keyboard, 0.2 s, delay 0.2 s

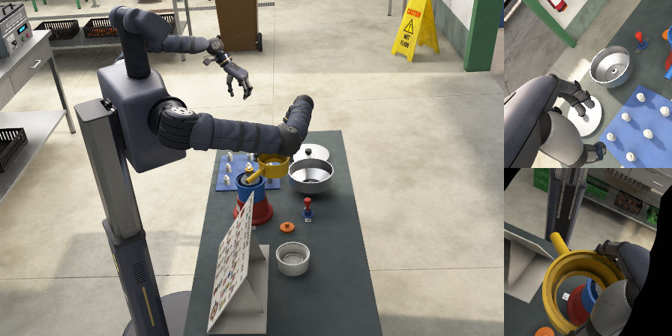R 5 1036 1598, -5 95 -31, -100 -3 4, 96, tips 16 -15 122, 21 116 118, 4 110 124, -12 106 121, -28 103 102. L -128 971 2018, -1 100 -3, -90 0 44, 47, tips 15 -15 124, 24 -78 126, 6 -78 126, -10 -40 66, -21 -39 60. Base. Camera 1336, -4 55 83, 100 7 0

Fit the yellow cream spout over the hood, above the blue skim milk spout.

R> a16 f3 w13 q8
